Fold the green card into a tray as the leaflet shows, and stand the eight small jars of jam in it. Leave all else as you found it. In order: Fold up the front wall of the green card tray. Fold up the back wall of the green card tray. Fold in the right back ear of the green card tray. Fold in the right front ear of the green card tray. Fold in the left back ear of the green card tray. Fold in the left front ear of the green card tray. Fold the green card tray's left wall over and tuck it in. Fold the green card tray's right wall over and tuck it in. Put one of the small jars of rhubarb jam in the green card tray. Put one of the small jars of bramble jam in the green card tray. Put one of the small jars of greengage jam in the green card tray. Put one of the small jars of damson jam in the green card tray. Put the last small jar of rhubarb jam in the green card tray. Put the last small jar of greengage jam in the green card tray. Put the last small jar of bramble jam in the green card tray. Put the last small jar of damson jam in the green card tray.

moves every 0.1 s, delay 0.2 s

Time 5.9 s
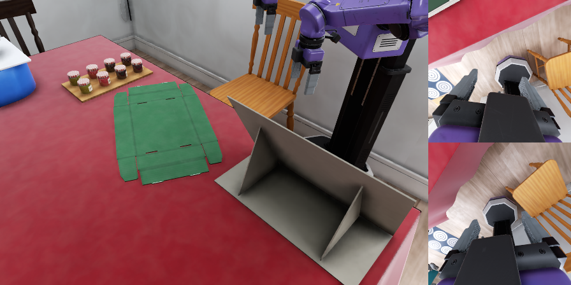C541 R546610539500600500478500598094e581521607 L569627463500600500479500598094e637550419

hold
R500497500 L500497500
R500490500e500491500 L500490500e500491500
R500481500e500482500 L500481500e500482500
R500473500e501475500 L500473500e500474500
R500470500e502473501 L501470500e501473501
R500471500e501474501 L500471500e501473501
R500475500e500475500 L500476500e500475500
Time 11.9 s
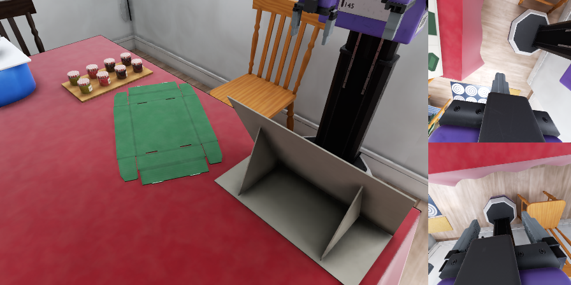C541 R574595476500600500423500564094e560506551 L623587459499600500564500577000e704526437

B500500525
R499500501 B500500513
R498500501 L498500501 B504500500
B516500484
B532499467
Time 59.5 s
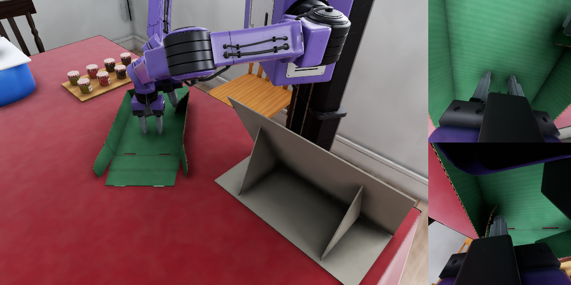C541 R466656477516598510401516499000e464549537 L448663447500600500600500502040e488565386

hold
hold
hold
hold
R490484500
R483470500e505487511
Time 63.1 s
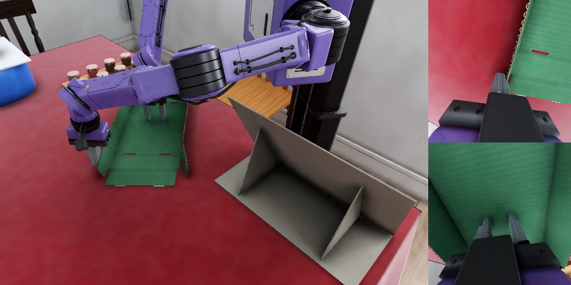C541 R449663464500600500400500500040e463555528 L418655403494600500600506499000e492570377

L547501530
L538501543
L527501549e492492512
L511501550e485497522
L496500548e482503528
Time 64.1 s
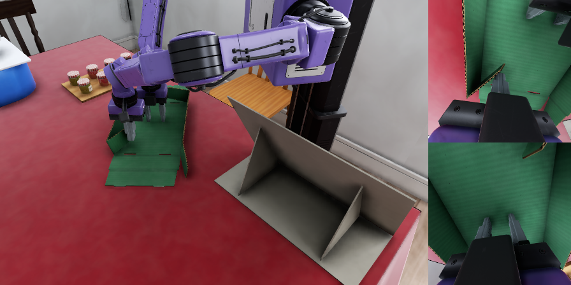C541 R449663464500600500400500500040e463555528 L434656432495600500600505500000e491564378

L500467500500500498500e503484495
L520465491501500497500e510478479
L538475482501500496500e518479466
L551488475500500495500e523481461
L556496473500500495500e527486459
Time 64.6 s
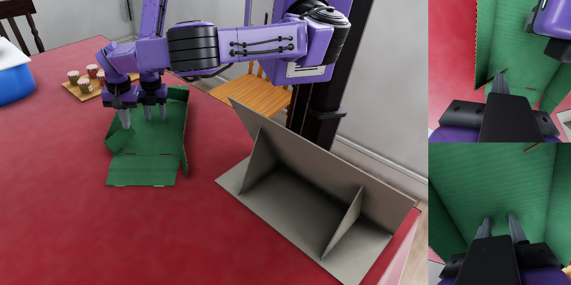C541 R449663464500600500400500500040e463555528 L434646434497600500600503499000e490561381

L558500474500500495500e528490462
L559501473500500495500e530492464
L559501474500500494500e533494464
L559501473499500494500e534496467
L559501474499500494500e537499467
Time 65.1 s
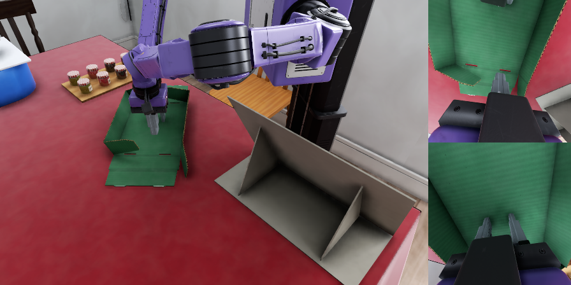C541 R449663464500600500400500500040e463555528 L459644423503600500600497499000e502554364

L559503474499500495500
L555509475500500495500
L549518478500500495500
L534529485500500494500
L516535491500500494500
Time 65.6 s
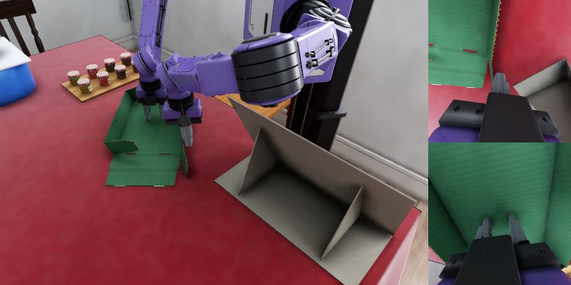C541 R449663464500600500400500500040e463555528 L482644412509600500600491499000e519554349

L494527491
L478514486e493507503
L470504482e496505502
L466501482e495503503
L459501489e483502511
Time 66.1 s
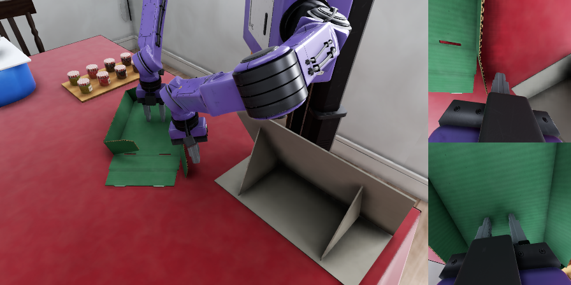C541 R449663464500600500400500500040e463555528 L486656406516599500599484499000e520559348

L451500500e473502518
L448500517e463503527
L452501531
L462500543
L474500549
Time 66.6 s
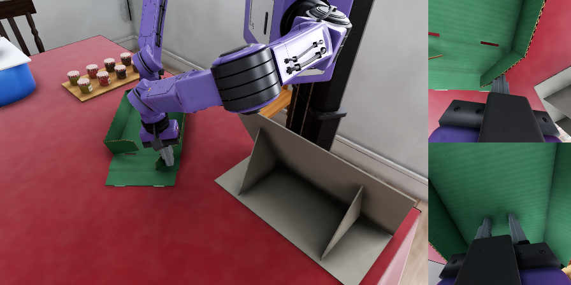C541 R449663464500600500400500500040e463555528 L466656405516599500599484499000e512560353

L490500551e473502533
L503500548e481500526
L515500541e488499518
L522500534e492496513
L524500524e496496507
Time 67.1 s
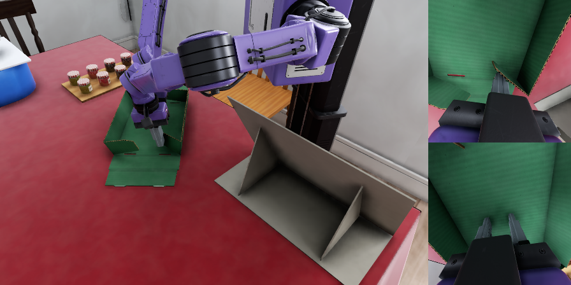C541 R449663464500600500400500500040e463555528 L460656426516599500599484499000e497561369

L522500516e499497502
L514501508
L507501503
hold
hold
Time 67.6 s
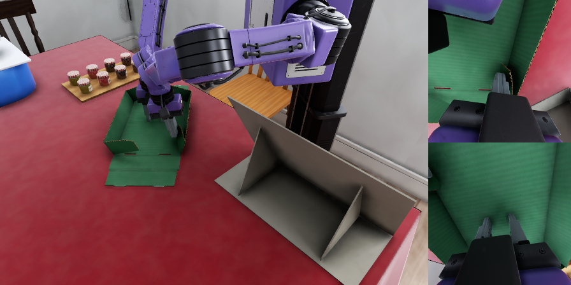C541 R449663464500600500400500500040e463555528 L469656435515599500599485499000e495559372

L499500500
L498498500
L490484500
L483469499
L483464497e505482497
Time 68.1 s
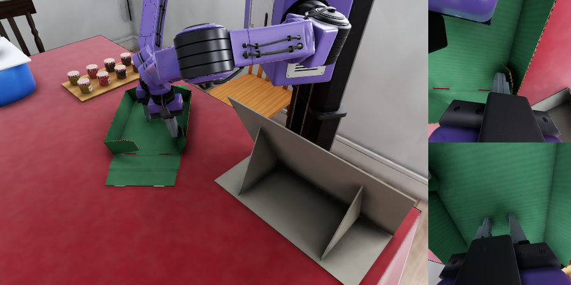C541 R449663464500600500400500500040e463555528 L469655436516599500599484499000e495559372

L490469492500499500500e507485494
L493479482499492500500e511489487
R500504500 L492486472498484501500e515490482
L490493464498479501500
L490497462498477501500
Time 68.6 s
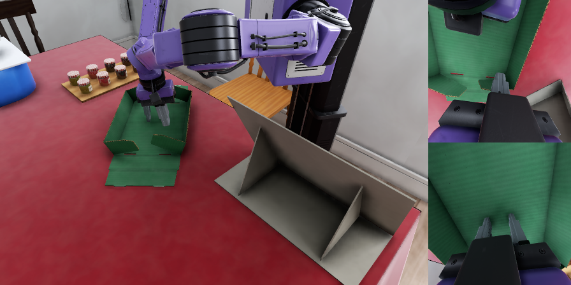C541 R449663464500600500400500500040e463555528 L464643433515599500599485502000e498552370

L490500462498477501500
L490500462498477502500
L490500462498478502500e517498483
L490500462498478502500e517501483
L490501462498477502500
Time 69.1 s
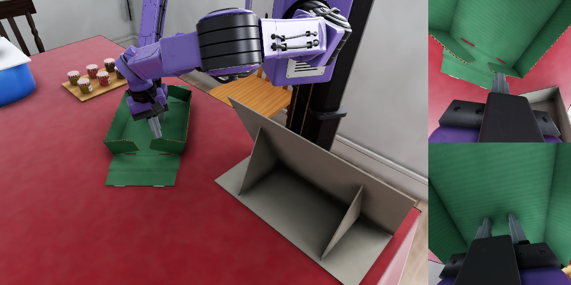C541 R449663464500600500400500500040e463555528 L459641415512599503591488539000e505549361

L490501462498477502500
L490501462498477502500
L490501462498477501500
L489503463498478501500
L490507464498478501500e509505492
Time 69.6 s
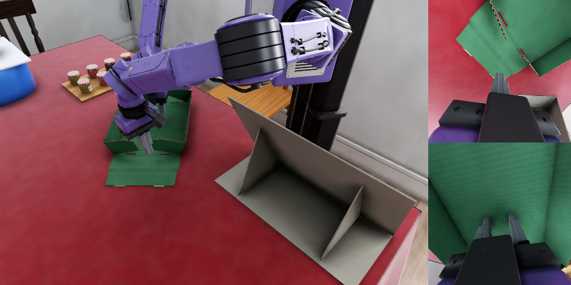C541 R449663464500600500400500500040e463555528 L455641398508600503572492569000e513549355

L492516470498478502500
L494526477498477502500
L496532487498477502500
L498534494498477502500
L499532499498478502500
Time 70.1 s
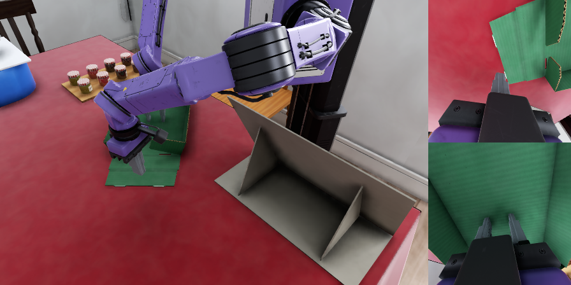C541 R449663464500600500400500500040e463555528 L451647384504600503544496590000e516551352

L500529500498478502500e492509504
L500524500498477502500
L500519500498478502500
L499512500499485502500
hold
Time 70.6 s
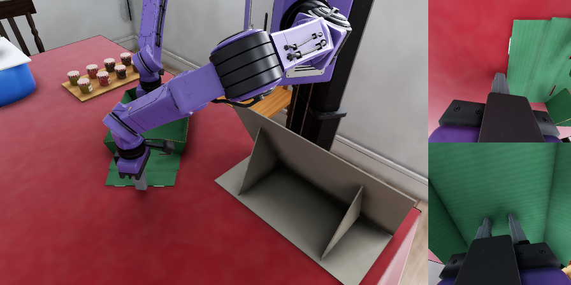C541 R449663464500600500400500500040e463555528 L451660384501600501510499600000e512555354

hold
hold
R500506500 L499503502
R500507500 L499505504
L499505508
L499503509
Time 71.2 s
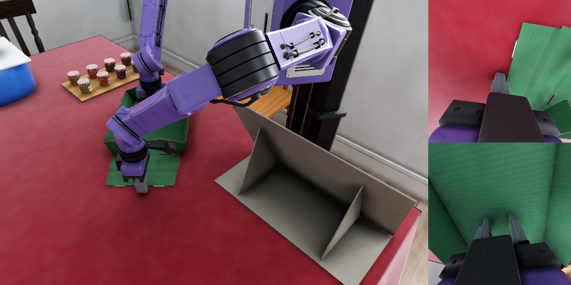C541 R449663464500600500400500500040e463555528 L451663384500600500500500600000e510555355

hold
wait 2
L499501504
L499500505
L499495505
L499488505
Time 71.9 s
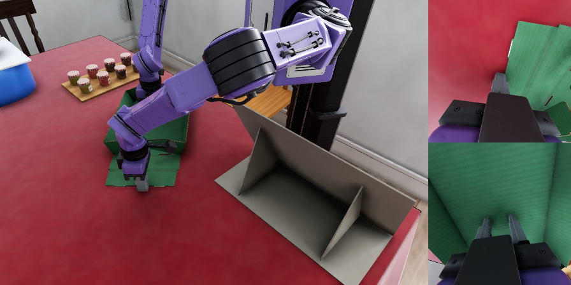C541 R449663464500600500400500500040e463555528 L451663386500600499500501600000e509555356

L499484507
L499483508e506492497
L499484509e504494498
L499485510e504495498
L499485512
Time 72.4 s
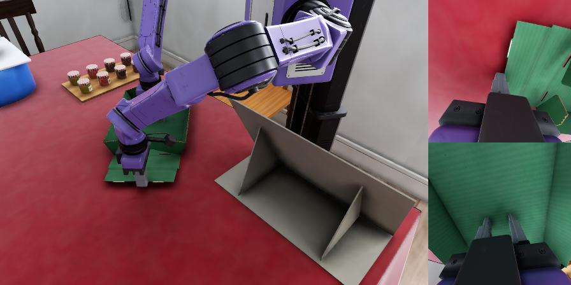C541 R449663464500600500400500500040e463555528 L451659387500600499500501600000e510553356

L499485512
L499485514
L499488513
L499499500
L499512485
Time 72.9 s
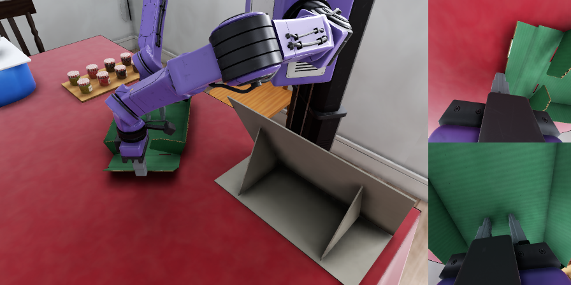C541 R449663464500600500400500500040e463555528 L451651390500600499500501600000e511549356

L499525478
R500506500 L499532481e498520496
L499531490e496517499
L499525497e495514501
L499514500
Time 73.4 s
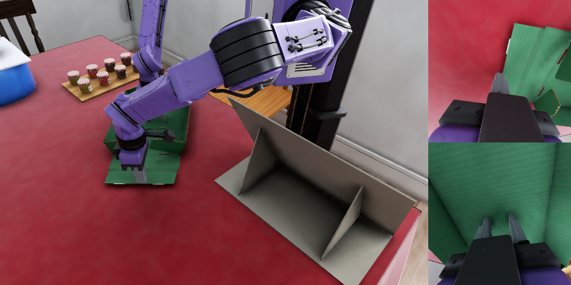C541 R449663464500600500400500500040e463555528 L451657386500600500500500600000e511552355

R500506500 L500506500
L500502500
hold
hold
L499501503
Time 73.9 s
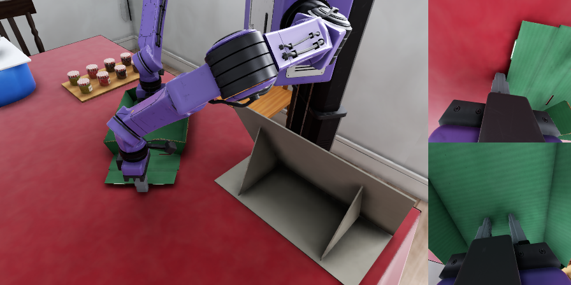C541 R449663464500600500400500500040e463555528 L451663385500600500501500600000e510556355

L499499506
R500506500 L499494508
L499488508
L499481511
L499477514
L499476517
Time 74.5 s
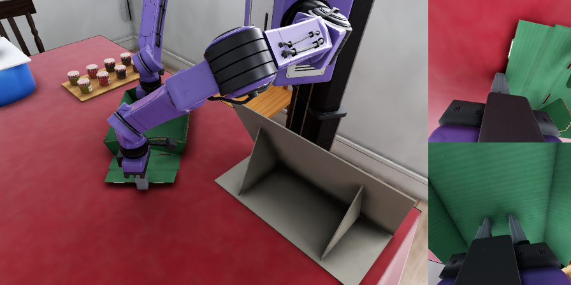C541 R449663464500600500400500500040e463555528 L451661387500600500500500600000e509554356

L499477518e502488502
L499477519e502489502
L499477520e501489503
L499476524e498487507
L499475528e497487508
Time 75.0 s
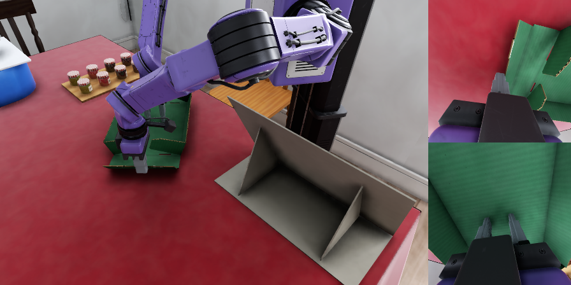C541 R449663464500600500400500500040e463555528 L451650392500600499500501600000e510548357

L498477529506500500500e501493502
L498481528512500500520e506500495
L499489527518500500500
L499497529522500500532
L499509530523500500500
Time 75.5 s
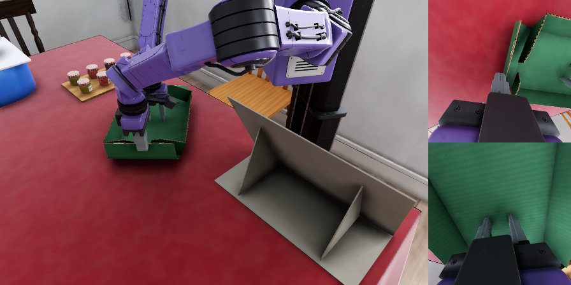C541 R449663464500600500400500500040e463555528 L451640404500600505500495600013e511544358

L499519530523500500526
L499526528523500500500
L499528526522500500500
L499522522515500500500
L499514518506500500483
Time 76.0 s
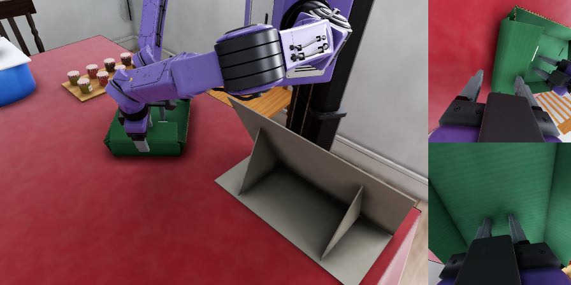C541 R449663464500600500400500500040e463555528 L451642415500594535501465594071e513554353

L499511513494500500500e486497512
L500514506484500499497e479487520
L500516502478500499500
L500518499476500500496
L500521499475500500500
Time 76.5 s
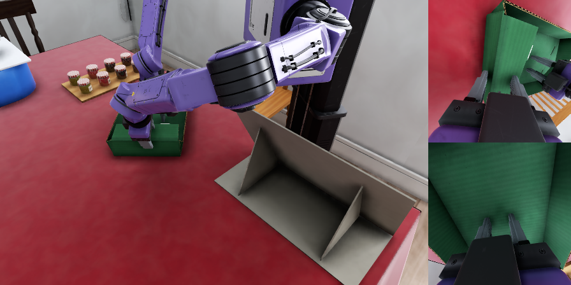C541 R449663464500600500400500500040e463555528 L451649424500590543501457590052e509559356

L500524497475500499495
L500531495475500499500
L500537492476500498500e472498546
R495503499 L495504499501500499500 B500500500
hold
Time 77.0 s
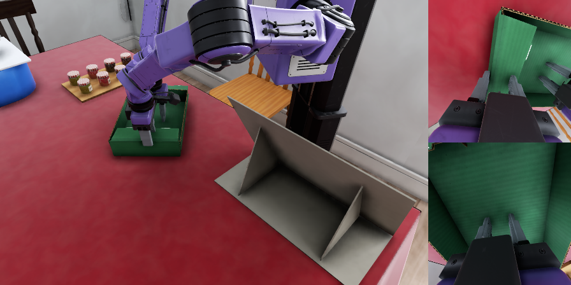C541 R449662464499600500400499500039e463555527 L451649424499599513500487599044e500547369

R496503499500500500500
hold
hold
R499505500 L498504498505500500527
R499507500 L499503496512499500500
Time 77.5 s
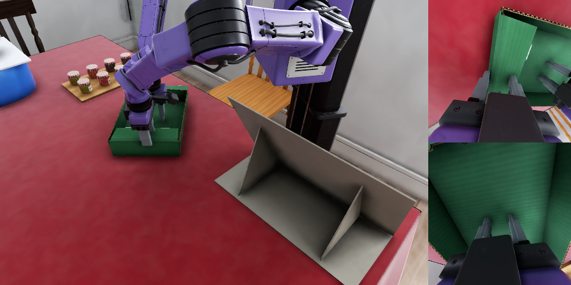C541 R448663464500600500400500500040e463555527 L451649424500599516501484599044e500547368

R499508500 L500503495518499500500
L500501493519499500500
L500502493519500500500
L499502493518500500500
L499502495513500500500
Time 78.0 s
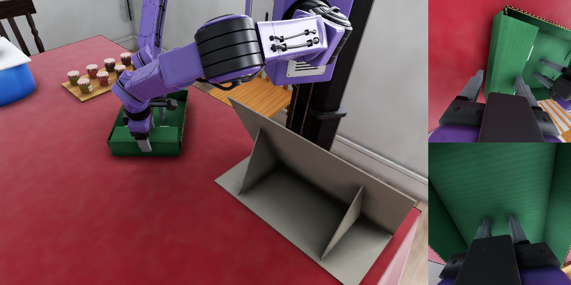C541 R448663464500600500400500500040e463555527 L451649422500594533500467594071e506553360

hold
hold
hold
L499503505500500500483
L499504510498500500481e495501504
